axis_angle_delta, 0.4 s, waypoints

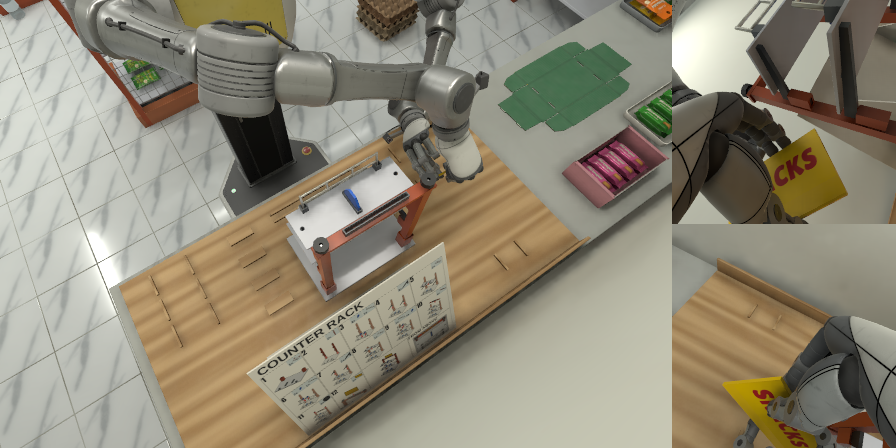R 609 250 1001, -28 20 -94, 96 -2 -29, 0, tips 17 44 134, 18 58 135, 7 48 68, -11 46 61. L 587 225 953, 97 -2 -26, -20 61 -76, 73, tips 11 -5 134, 26 -93 135, 7 -95 136, -11 -47 60. Base. Camera 832 -191 1701, -33 19 -92, 54 84 -2

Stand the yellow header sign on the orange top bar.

right position: 0.0 0.0 0.0; thumb: 0.2 2.0 -0.8; index: 0.3 -1.9 -0.8; middle: 0.0 0.0 0.0; ring: 0.0 0.0 0.0
left position: 0.0 0.0 0.0; rotation: -0.25 0.89 0.39 0.4; gripper: 8.2; thumb: 0.0 0.3 0.0; index: 0.0 -0.6 0.0; middle: 0.0 -0.5 0.0; ring: 0.0 0.1 0.6
base: 0.0 0.1 0.0
